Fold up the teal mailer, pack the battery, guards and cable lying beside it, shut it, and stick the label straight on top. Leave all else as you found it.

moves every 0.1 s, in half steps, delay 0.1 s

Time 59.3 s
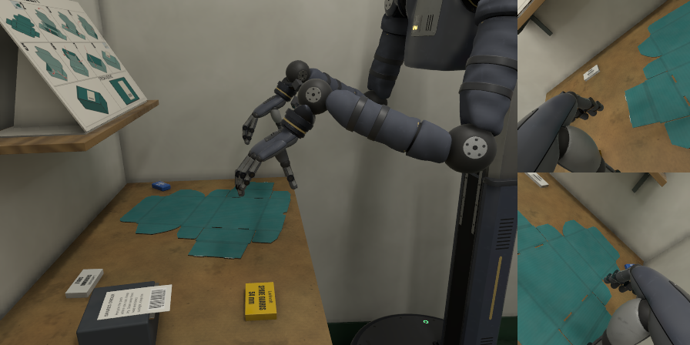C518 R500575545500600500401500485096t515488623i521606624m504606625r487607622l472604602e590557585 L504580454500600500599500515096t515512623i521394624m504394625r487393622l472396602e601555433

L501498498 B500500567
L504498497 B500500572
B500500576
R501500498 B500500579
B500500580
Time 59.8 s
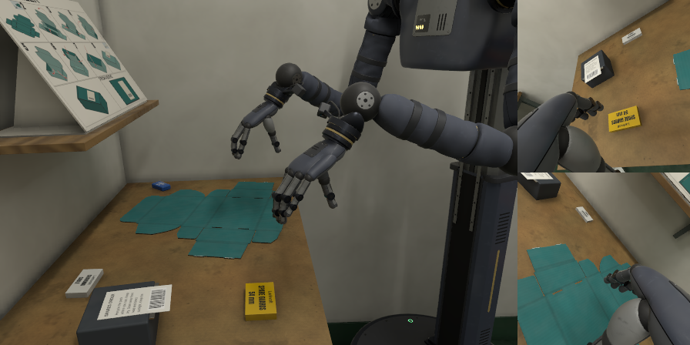C518 R496575508500600500409500458096t515488623i521606624m504606625r487607622l472604602e571557570 L525580420500600500591500542096t515512623i521394624m504394625r487393622l472396602e624555428

B500500580
B500500580
B500500579
B500500576
B500500572
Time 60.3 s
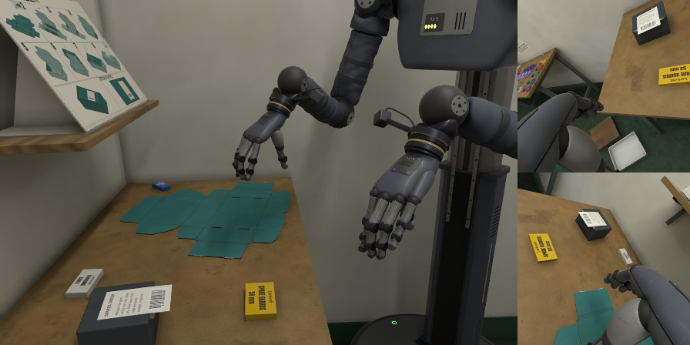C518 R505575464500600500427500431096t515488623i521606624m504606625r487607622l472604602e556557550 L561580391500600500573500569096t515512623i521394624m504394625r487393622l472396602e650555430

B500500567
B500500561
B500500555
B500500548
R499500502 L497500501 B500500540
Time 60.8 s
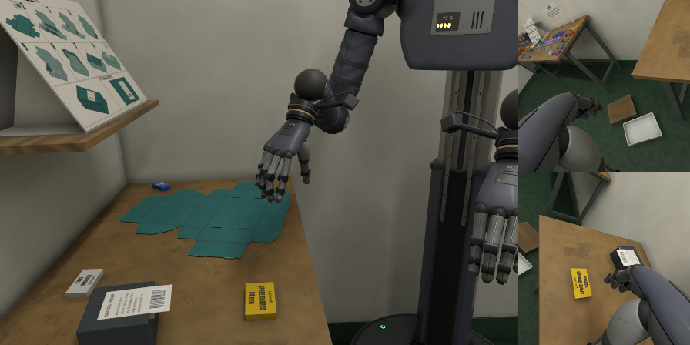C518 R517575440500600500443500418096t515488623i521606624m504606625r487607622l472604602e550557532 L586580379500600500557500582096t515512623i521394624m504394625r487393622l472396602e668555436

B500500531
B500500523
B500500514
R498500504 L497498501 B501500505
B507500499
